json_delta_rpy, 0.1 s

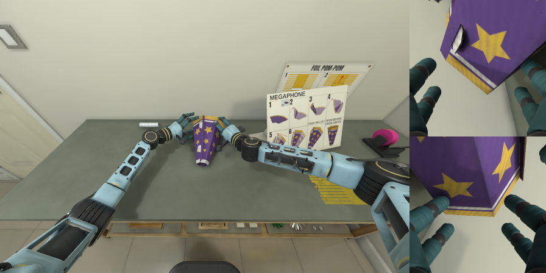R 648 -79 107, 89 37 -27, 4 52 85, 59, tips 18 -38 131, 19 36 131, -19 37 131, -19 -37 131. L 681 58 93, 63 -76 -14, -5 13 -99, 91, tips 18 55 131, 19 -53 131, -19 -53 131, -19 53 131. Base. Head 0 43. Camera 137 0 523, 73 0 -68, 0 -100 0

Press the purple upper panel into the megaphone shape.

{"right": {"position": {"x": 0.1, "y": 1.5, "z": 0.4}, "grip": 0.40, "thumb": {"thumb_x": 0.5, "thumb_y": 1.0, "thumb_z": -0.1}}, "left": {"position": {"x": -0.1, "y": -1.3, "z": -0.2}, "grip": 0.68}}
